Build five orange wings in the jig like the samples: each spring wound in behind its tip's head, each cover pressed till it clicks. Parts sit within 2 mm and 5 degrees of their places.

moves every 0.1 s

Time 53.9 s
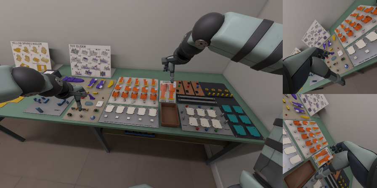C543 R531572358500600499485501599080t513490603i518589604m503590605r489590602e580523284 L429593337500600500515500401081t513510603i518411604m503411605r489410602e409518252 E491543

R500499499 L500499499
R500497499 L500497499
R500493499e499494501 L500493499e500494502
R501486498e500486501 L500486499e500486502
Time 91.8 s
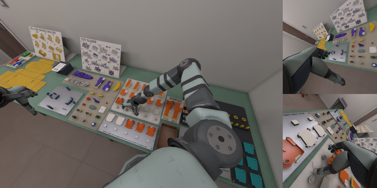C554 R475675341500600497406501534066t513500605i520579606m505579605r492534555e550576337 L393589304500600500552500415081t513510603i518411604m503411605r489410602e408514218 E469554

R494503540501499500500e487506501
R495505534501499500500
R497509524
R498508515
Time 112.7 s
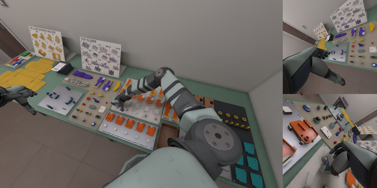C554 R452685350500600498405501533015t514520590i514559591m505537562r492534556e526586334 L393589304500600500552500415081t513510603i518411604m503411605r489410602e408514217 E469554

R501505500
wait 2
R500499499
hold
Rt500502500i500499500
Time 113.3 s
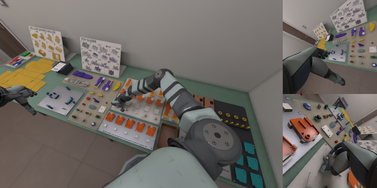C554 R452686350499600498405500533015t514520590i514559591m505537562r492534556e526587334 L393589304500600500552500415081t513510603i518411604m503411605r489410602e408514217 E469554

Rt500505500i500496501
hold
Rt501504500i501495500
Ri501495500
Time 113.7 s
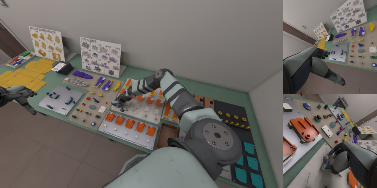C554 R452686350499600498405500533008t514525591i515554592m505537562r492534556e526587334 L393589304500600500552500415081t513510603i518411604m503411605r489410602e408514217 E469554

Ri501495500
Rt500497500i500495500
Rt500498500i500499500
Rt500501499i500498499m500500499r500500499
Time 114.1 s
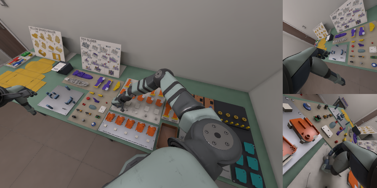C554 R452686350499600498405500533008t515523591i515551592m505537562r492534556e526587334 L393589304500600500552500415081t513510603i518411604m503411605r489410602e408514217 E469554

Rt500504499i500497499m500500497r500500497
hold
R501498499m500500497
R501497499m500500498r500500498
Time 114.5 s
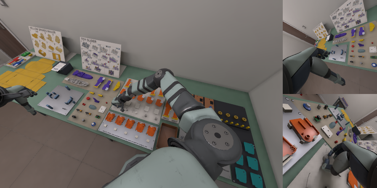C554 R452686350499600498405500533005t514525590i515550592m506537559r492534553e526587334 L393589304500600500552500415081t513510603i518411604m503411605r489410602e408514217 E469554

R501495499m500500498
R501491499t500503499r500501498
R501484498i501496498
R500479495500499500500e505488503
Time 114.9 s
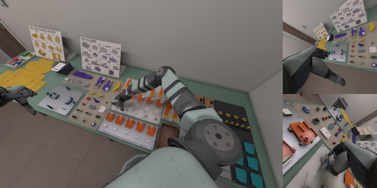C554 R452683350500600498405500533005t514525591i515550592m506537558r492535551e527584334 L393589304500600500552500415081t513510603i518411604m503411605r489410602e408514217 E469554

R496481483500497499500m500500499e502491502
R493489471500496499500e496493500
R491497465500495499500e490496498
R491502466500495499500t500504498e489501497
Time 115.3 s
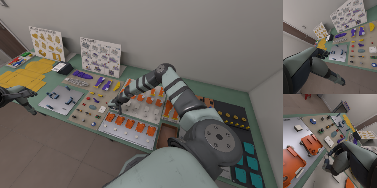C554 R449678339501600498404501527005t514525591i515550592m506537557r492535551e526581335 L393589304500600500552500415081t513510603i518411604m503411605r489410602e408514218 E469554

R493506472500496499500r500500499
R496507480500497500500
R498505488500498500500m500500499
R500502493
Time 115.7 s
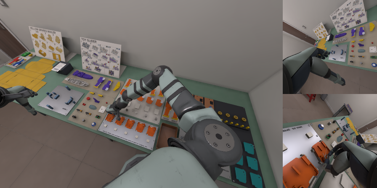C554 R447681332502600498403502523005t514525591i515550592m506537556r492535550e523583334 L393589304500600500552500415081t513510603i518411604m503411605r489410602e408514218 E469554

hold
R501500499
hold
Ri501495498r500500499
Rm500501499
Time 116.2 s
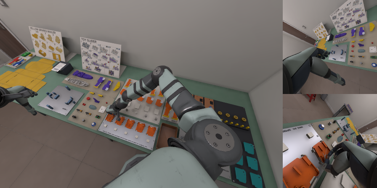C554 R447681331502600498403502523005t514525591i515550592m506537556r492535549e523583334 L393589304500600500552500415081t513510603i518411604m503411605r489410602e408514218 E469554

Rt501505498
hold
hold
R501502499500493500500
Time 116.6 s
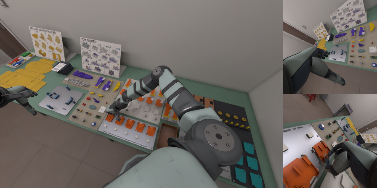C554 R447681331502600498403502522006t515525591i516550592m506538555r492535549e523583334 L393589304500600500552500415081t513510603i518411604m503411605r489410602e408514218 E469554

R501504500500487500500
R501504500500489500500
R501503500
R501502499r500501499
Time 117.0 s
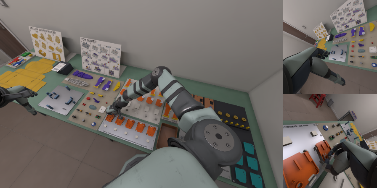C554 R447683331502600498401502510006t515525591i516550592m506538555r492535549e522584333 L393589304500600500552500415081t513510603i518411604m503411605r489410602e408514218 E469554

Rm500500499
hold
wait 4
Rt500502499i500497498
Rt501500500i500499500
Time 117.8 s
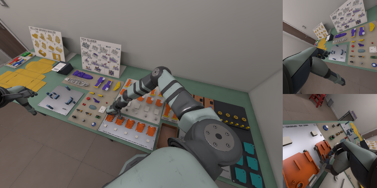C554 R447683331502600498401502510006t515525591i515550592m506538554r492536548e522584333 L393589304500600500552500415081t513510603i518411604m503411605r489410602e408514218 E469554

Rt500499500i500501500
hold
Rt499498500i500502500
Rt499496500i499506500m500499503r500499503
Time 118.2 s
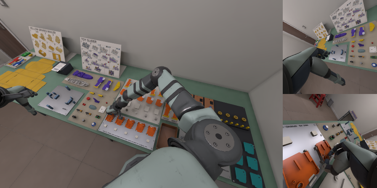C554 R447683331502600498401502510007t515524591i515550592m506538554r492536548e522584333 L393589304500600500552500415081t513510603i518411604m503411605r489410602e408514218 E469554

Rt499493501i499509499m500499506r500498505
Rt500496500i499507499m500499506r500498505
Rt500499500m500500505r500499504
Rr500500503
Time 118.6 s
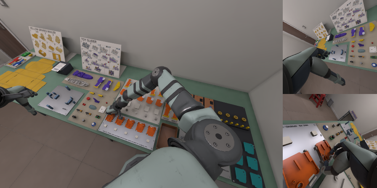C554 R447683331502600498401502510016t514519591i514558592m506536560r492534553e522584333 L393589304500600500552500415081t513510603i518411604m503411605r489410602e408514218 E469554

R501496499m500500502
R501491499
R504484501500501500500
R509478504500502501500
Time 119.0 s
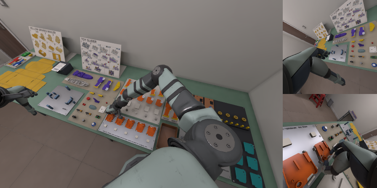C554 R447680332502600498401502511015t514520591i514559591m506536562r492534555e523581334 L393589304500600500552500415081t513510603i518411604m503411605r489410602e408514218 E469554

R520480509500505501500
R533489517500509501500
R541499521500511501500e538500505
R541507521500512501500 Le500501503
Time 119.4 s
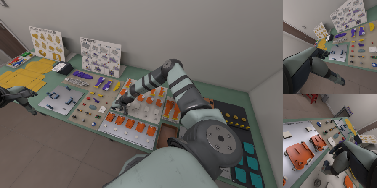C554 R459675338500600498402501522015t514520591i514559591m506536562r492534555e535578337 L393590304500600501552500415081t513510603i518411604m503411605r489410602e408514218 E469554

R535512517500510500500
R524516512500506500500
R513512507500503500500
R507509503500502500500
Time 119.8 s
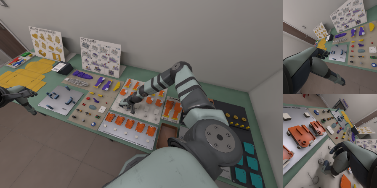C554 R469680344500600498405501531015t514520591i514559591m506536562r492534555e543581337 L393589304500600500552500415081t513510603i518411604m503411605r489410602e408514218 E469554

R503503501
hold
R501500499
hold
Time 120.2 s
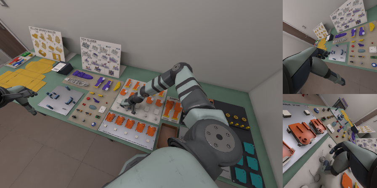C554 R470681344500600498405500532015t514520591i514559591m506536562r492534555e544581337 L393589304500600500552500415081t513510603i518411604m503411605r489410602e408514218 E469554

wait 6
R500499499
hold
hold
R500503499
R500506499
R500509499
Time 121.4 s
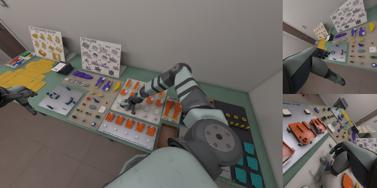C554 R470683344500600498405501532015t514520591i514559591m506536562r492534555e543582337 L393589304500600500552500415081t513510603i518411604m503411605r489410602e408514218 E469554

R500510499
R501509499
R501505499500500499500
hold
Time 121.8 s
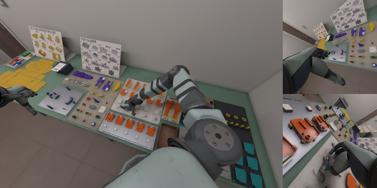C554 R470686344500600498405501532015t514520591i514559591m506536562r492534555e542585336 L393589304500600500552500415081t513510603i518411604m503411605r489410602e408514218 E469554

R500500500500500500500
hold
hold
Rt500502500i500498500
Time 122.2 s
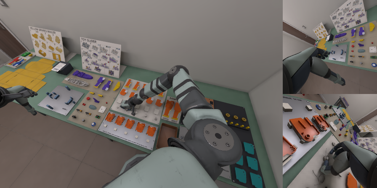C554 R470687344500600498405501532015t514520591i514559591m506536562r492534555e542585336 L393589304500600500552500415081t513510603i518411604m503411605r489410602e408514218 E469554

Rt500505500i500495500
hold
Ri501495500
Ri501495500
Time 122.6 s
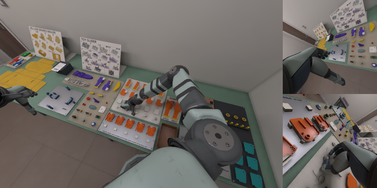C554 R470687344500600498405501532008t514524591i515553592m506536562r492534555e542585336 L393589304500600500552500415081t513510603i518411604m503411605r489410602e408514218 E469554

Rt501502499i501495500
Rt500497499i500495500
Rt501499499i500499499
Rt500502499i500498498m500500499r500500499
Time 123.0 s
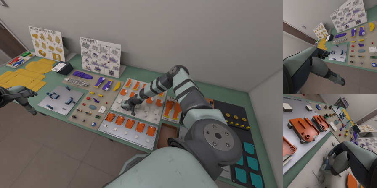C554 R470687344500600498405501532007t514523590i515549591m506536562r492534555e542585336 L393589304500600500552500415081t513510603i518411604m503411605r489410602e408514218 E469554

Rt500504499i500498498m500500497r500500497
R501499499t500504499i500497499
R501498499m500500497
R501497499t500503499m500500497r500500498
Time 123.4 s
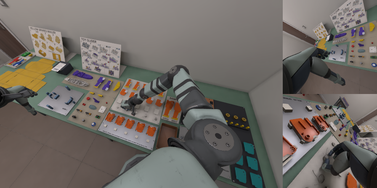C554 R470686344500600498405501532005t515525590i515550591m506536559r492534552e542585336 L393589304500600500552500415081t513510603i518411604m503411605r489410602e408514218 E469554

R500494499t500503499i501495499r500500498
R500491499t500504499i501495498m500500497r500500498
R500484498
R500479495m500500498r500501498
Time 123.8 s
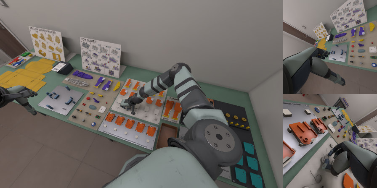C554 R470683344500600498405501532005t514525591i515549592m506537556r492534550e543582336 L393589304500600500552500415081t513510603i518411604m503411605r489410602e408514218 E469554

R497482484500498500500
R493489471500495500500
R491497464500494499500
R492502465500495499500
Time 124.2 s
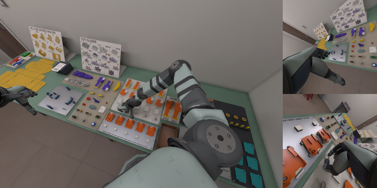C554 R467678333501600498404502526005t514525591i515549592m506536555r492535549e541578337 L393589304500600500552500415081t513510603i518411604m503411605r489410602e408514218 E469554

R494506472500496500500
R496506480500497500500
R498505488500498500500
R499503493
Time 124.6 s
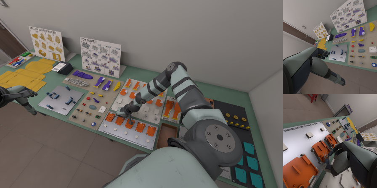C554 R465680325501600498403502523005t514525591i515549592m506536555r492535549e538580337 L393589304500600500552500415081t513510603i518411604m503411605r489410602e408514218 E469554

R500501497
hold
hold
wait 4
R501502500500492500500
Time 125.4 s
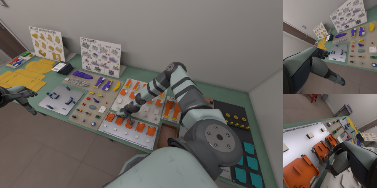C554 R465681325501600498402502522005t514525591i515549592m506536555r492535549e538581337 L393589304500600500552500415081t513510603i518411604m503411605r489410602e408514218 E469554

R501505500500485500500e500502500
R500505500500488500500
R500503499500495500500
hold
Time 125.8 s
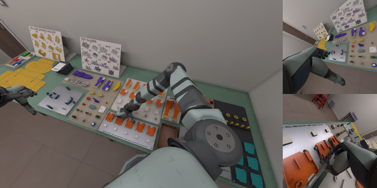C554 R465682325502600498400502508005t514525591i515549592m506536555r492535549e537581336 L393589304500600500552500415081t513510603i518411604m503411605r489410602e408514217 E469554

R501500499
hold
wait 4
Rt500502499i500498499
Rt500499500i500499500
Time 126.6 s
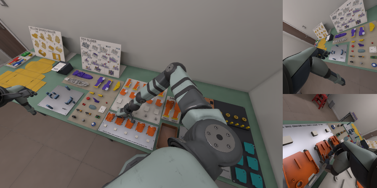C554 R465682325502600498400502508005t514525591i515549592m506536555r492535549e537581337 L393589304500600500552500415081t513510603i518411604m503411605r489410602e408514218 E469554

Ri500501500
hold
Rt500498500i500504500m500500501r500500501
Rt500495500i499507500m500500504r500499504
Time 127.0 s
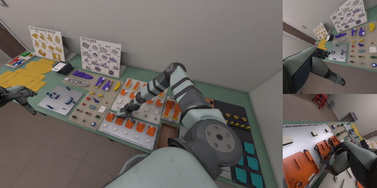C554 R465682325502600498400502508008t514523591i515551592m506536555r492535549e537581337 L393589304500600500552500415081t513510603i518411604m503411605r489410602e408514218 E469554

Rt500495500i499508500m500500505r500499505
Rt500497500m500500505r500499505
Rm499500504
Rt500501500r500500502
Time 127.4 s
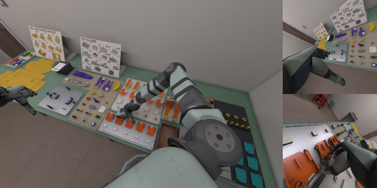C554 R465682325502600498400502508015t514519591i514558592m505536561r492534554e537581337 L393589304500600500552500415081t513510603i518411604m503411605r489410602e408514218 E469554

R501497499
R501491499
R502484500500501500500
R504478501500503500500
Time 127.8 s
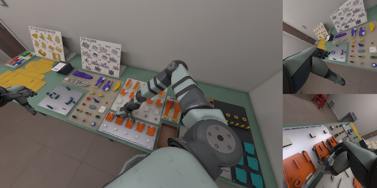C554 R466678325502600498400502509015t514520591i514559592m505536562r492534555e538579337 L393589304500600500552500415081t513510603i518411604m503411605r489410602e408514217 E469554

R509480503500507500500
R514489506500512501500
R519497509500516501500
R521500510500517500500
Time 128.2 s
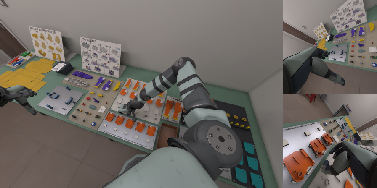C554 R472674329500600498404501527015t514520591i514559592m505536562r492534555e545575337 L393589304500600500552500415081t513510603i518411604m503411605r489410602e408514218 E469554

R521500510500517500500
R520501510501517500500e518506498
R520506509501517500500e517509498
R519515509500516501500
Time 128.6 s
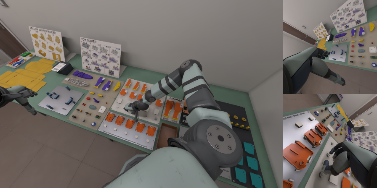C554 R480676333500600498413501550015t514520591i514559592m505536562r492534555e552578336 L393589304500600500552500415081t513510603i518411604m503411605r489410602e408514218 E469554

R516519508500514501500
R513518506500510500500
R508512503500507500500
R505507501500504500500
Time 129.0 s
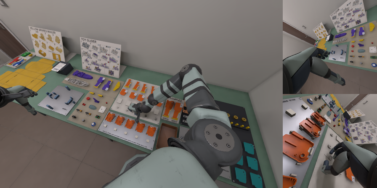C554 R484683335499600498421501561015t514520591i514559592m505536562r492534555e554583335 L393589304500600500552500415081t513510603i518411604m503411605r489410602e408514218 E469554

R502503500501502500500
hold
R500499499500500500500
hold
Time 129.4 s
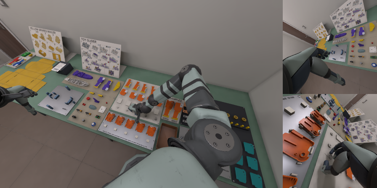C554 R485683336499600498421501562015t514520591i514559592m505536562r492534555e554583336 L393589304500600500552500415081t513510603i518411604m503411605r489410602e408514218 E469554

hold
hold
R501500499
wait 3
R500499500500497500500t500501499i500499499
R499499502500493500500t500504499i500496499m500500499r500500499
R499499504501489500500t500501500i500499500m500500501r500500501
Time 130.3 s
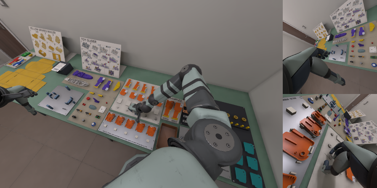C554 R485683336500600498419501558013t514521590i514558591m505536562r492534555e554583336 L393589304500600500552500415081t513510603i518411604m503411605r489410602e408514218 E469554

R499499504501487500500t500503499i500497499m500500499r500500499
R499499505500485500500t500500501i500500501m500500501r500500501
R498499505500483500500
R498499505500483500500
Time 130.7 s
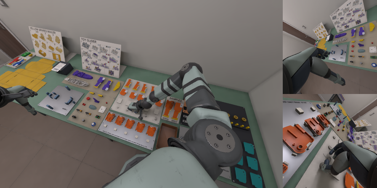C554 R484683338500600498408500540011t514523591i514556592m505536562r492534555e554581336 L393589304500600500552500415081t513510603i518411604m503411605r489410602e408514218 E469554

R498500505500483500500t500499500
R498500505500483500500
R498499505500483500500i500500499
R498499506500483500500
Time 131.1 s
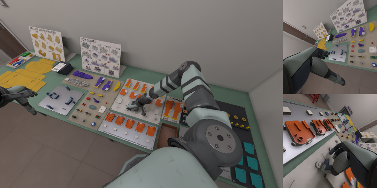C554 R483683341500600498401500516012t514522591i514557592m505536562r492534556e551579336 L393589304500600500552500415081t513510603i518411604m503411605r489410602e408514218 E469554

R498499505501483500500e492502501
R499500504501484500500
R499500504500486500500
R499499504500488500500
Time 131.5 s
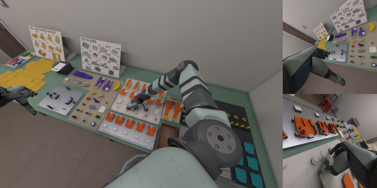C554 R482683343500600499400500493012t514522591i514557591m505536562r492534556e549579337 L393589304500600500552500415081t513510603i518411604m503411605r489410602e408514217 E469554

R499499502500490500500
R500499501500494500500
R500499500500496500500
hold
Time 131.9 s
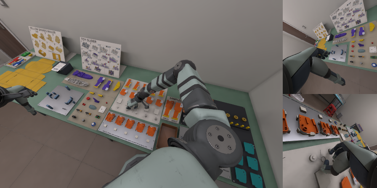C554 R482683344500600499402500482012t514522591i514557591m505536562r492534556e546578337 L393589304500600500552500415081t513510603i518411604m503411605r489410602e408514217 E469554

hold
hold
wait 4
R500503500
R500506500499501499500
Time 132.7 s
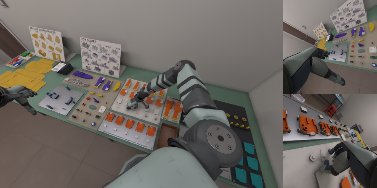C554 R482684344500600499402500482012t514522591i514557591m505536562r492534556e546579337 L393589304500600500552500415081t513510603i518411604m503411605r489410602e408514218 E469554

R500509499
R500510499
R500508499
R500505499
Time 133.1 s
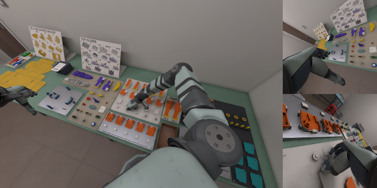C554 R482688344501600498402501483012t514522591i514557591m505536562r492534556e544582336 L393589304500600500552500415081t513510603i518411604m503411605r489410602e408514217 E469554

hold
hold
hold
Rt500502500i500499501
Rt500505500i500495501
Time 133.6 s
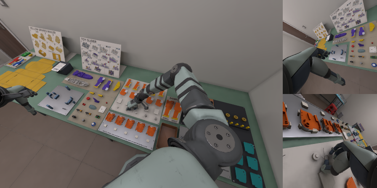C554 R482688345501600498402501483012t515522591i514557591m505536562r492534556e544582337 L393589304500600500552500415081t513510603i518411604m503411605r489410602e408514218 E469554

Ri500495500
Ri501494500
Ri501494500
Ri501494500
